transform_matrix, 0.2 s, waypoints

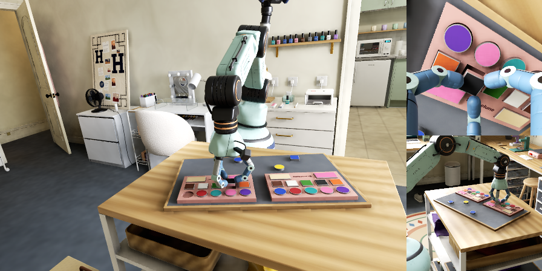R 57 -627 35, -1 0 -100, -93 -36 0, 29, tips 0 -23 132, 19 11 132, -19 11 132. Base. Camera 287 -1187 384, -44 84 -33, 89 44 -9
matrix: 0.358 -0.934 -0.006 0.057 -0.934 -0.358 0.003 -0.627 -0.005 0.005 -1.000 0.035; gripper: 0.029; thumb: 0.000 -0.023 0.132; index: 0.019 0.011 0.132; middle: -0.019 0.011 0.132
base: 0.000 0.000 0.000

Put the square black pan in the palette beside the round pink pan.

matrix: 0.358 -0.934 -0.004 0.058 -0.934 -0.358 -0.002 -0.628 0.001 0.004 -1.000 0.035; gripper: 0.014; thumb: 0.000 -0.018 0.129; index: 0.012 0.008 0.128; middle: -0.012 0.007 0.128
